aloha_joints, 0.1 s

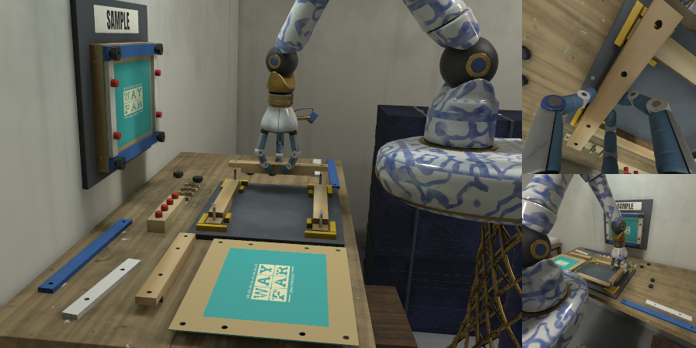R joints -6 35 -18 120 17 27 -115, 451 -77 74, 0 -5 -100, -2 100 -5, 30, tips 0 -29 147, 16 13 144, -16 12 144. Torso joints 575. Base. Camera 360 1117 384, 11 -96 -27, -99 -12 3
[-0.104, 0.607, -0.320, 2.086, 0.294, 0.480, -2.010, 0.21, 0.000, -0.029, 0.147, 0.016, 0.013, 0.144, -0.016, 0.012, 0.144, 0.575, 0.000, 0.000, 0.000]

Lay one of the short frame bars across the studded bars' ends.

[-0.110, 0.632, -0.321, 2.075, 0.291, 0.476, -2.000, 0.11, 0.000, -0.020, 0.143, 0.012, 0.007, 0.142, -0.013, 0.007, 0.142, 0.575, 0.000, 0.000, 0.000]
